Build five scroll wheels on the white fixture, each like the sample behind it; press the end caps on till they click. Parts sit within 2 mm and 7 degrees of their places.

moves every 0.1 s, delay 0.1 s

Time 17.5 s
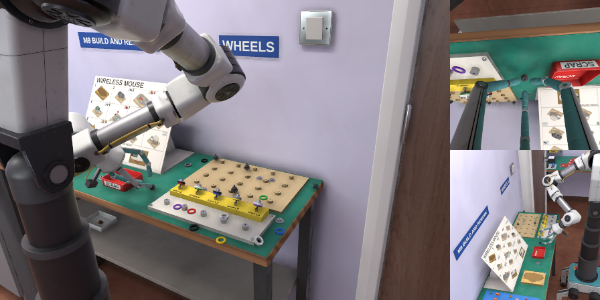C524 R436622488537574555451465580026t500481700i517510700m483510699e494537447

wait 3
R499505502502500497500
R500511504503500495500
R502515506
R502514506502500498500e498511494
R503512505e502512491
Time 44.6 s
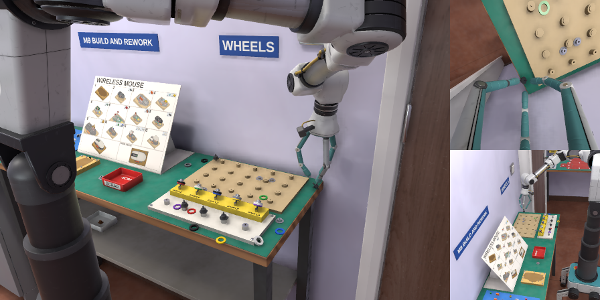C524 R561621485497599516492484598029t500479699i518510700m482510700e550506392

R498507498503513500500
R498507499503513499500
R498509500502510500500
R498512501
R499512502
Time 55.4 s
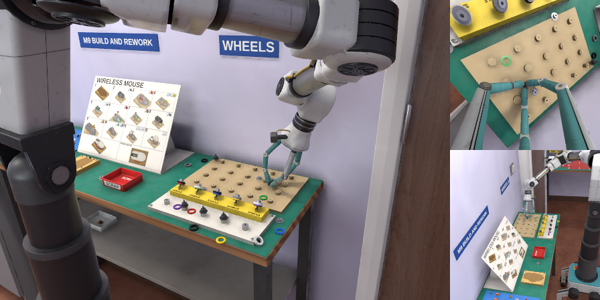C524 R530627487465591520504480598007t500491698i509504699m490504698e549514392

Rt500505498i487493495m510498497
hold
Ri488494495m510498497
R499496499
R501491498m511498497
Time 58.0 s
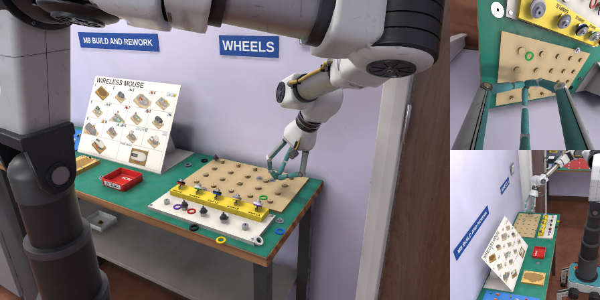C524 R533618480473587541439452563003t500493697i507501698m491505698e552510370

R500500487521470478500t500503499
R499501486521471477500
R500501486520471476500i488498496
R500502486520472475500
R500502487519472474500
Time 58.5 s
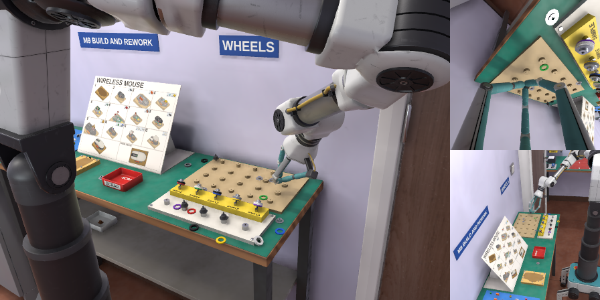C524 R535618475480581556407467515003t500493697i507501698m491506698e550511357

R500503487519473473500
R500503487519474472500
R500504487518475471500
R500504487516477472500
R499504488515479473500
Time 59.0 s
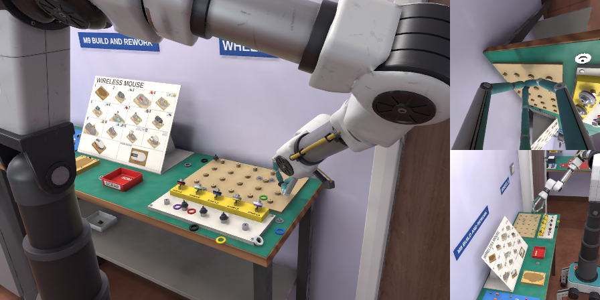C524 R536619471487571569404509472003t500493697i507501698m492506698e546517345

R500504489514481474500
R500505490514482474500i487498495
R501506491513483474500
R501510491511486477500
R501512492509489481500
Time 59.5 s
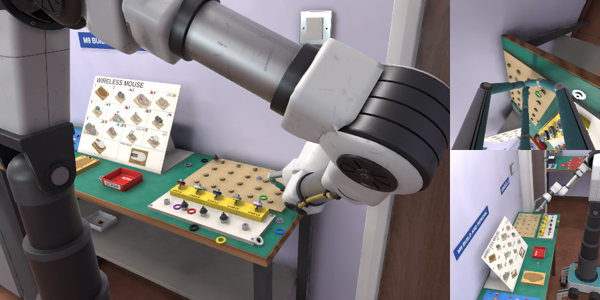C524 R536621467491561579428551453003t500493697i507501698m491506698e536529333

R501513495506493488500i487499496
R500510497
R499506500t500502499
R498502501500500499500
hold
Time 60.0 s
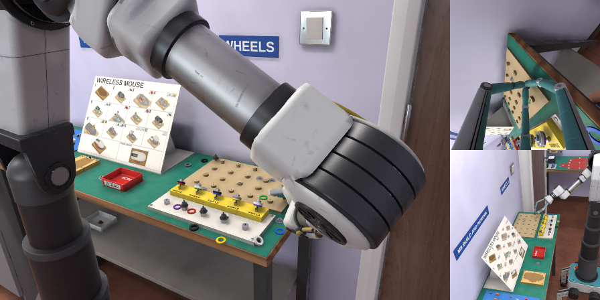C524 R537625465493556583444566450003t500494697i507502698m491506698e528539329

hold
Rt500501500
Ri487499495
R499499500501500500500m512496495
R499500499503500502500
R499500498504500502500t500501500i493499498m506498498
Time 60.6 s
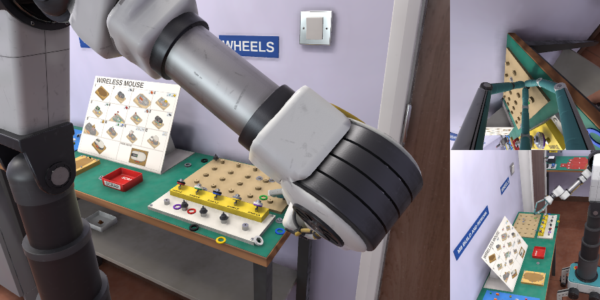C524 R537626465494556583444567451003t500493697i507502698m491506698e528539329

R500500498t500501500i500500501m500500501
R500499498t500499500i501501500m499501500
Rt500498500i501501500m499501500
R500497498t500500499i500500499m500500499
R500495496t500499500m500501500
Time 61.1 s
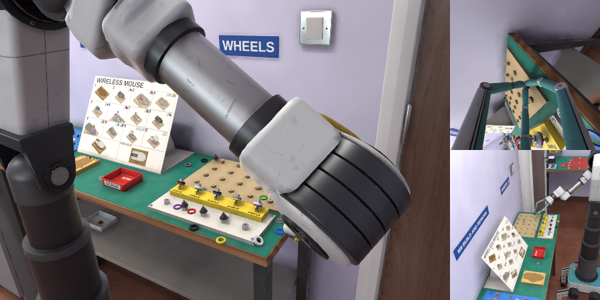C524 R537626465493553584443567453007t500492697i508502698m490507698e525542327

R500492493t500496500i504502500m496503500
R500489492t500493502i507505501m495502501
R500486491t500491502i508506502m494502501
R500483491i505505501
R499485493t500496501
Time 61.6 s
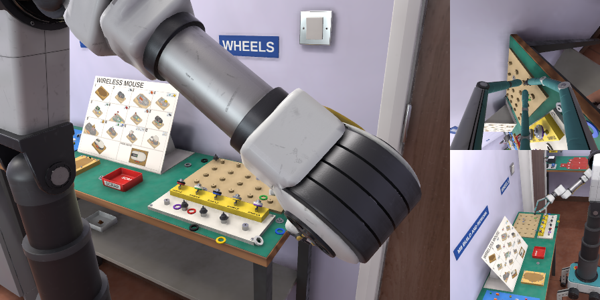C524 R538622462493553584443567453021t500484699i515507699m485509699e525539325

R499490496
Rt500499500
Rt500499500
hold
hold
R499491498497500499500
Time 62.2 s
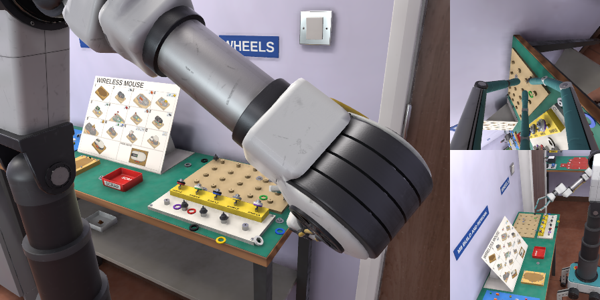C524 R538619460493553584443567453025t500481699i516509699m484509699e526536322

R498485497494501499500
R498485498491501498500
R497490501490501498500
R498493502490501498500
R498494503491501498500
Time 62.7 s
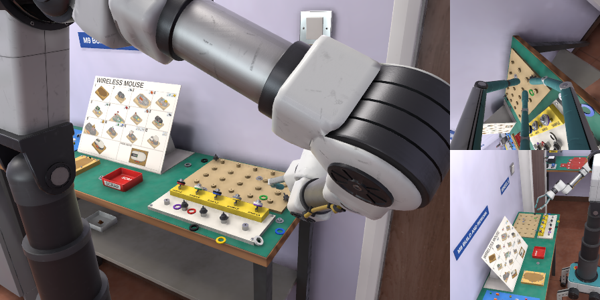C524 R537616460495561579444563447025t500481699i516509699m484509699e533526325

R498495502490501498500
R498496503489501497500
R499496503488501497500e515478520
R498497503487501497500
R496497504486501497500
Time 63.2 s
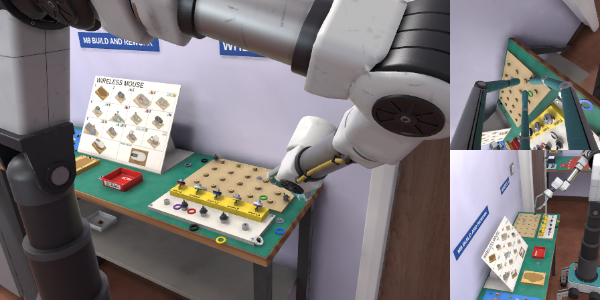C524 R538615461498573569444556439025t500481699i516509699m484509699e543514334

R494496507482501496500
R493496510479502495500
R493496511477502495500
R493496511476502495500
R494496511476502495500
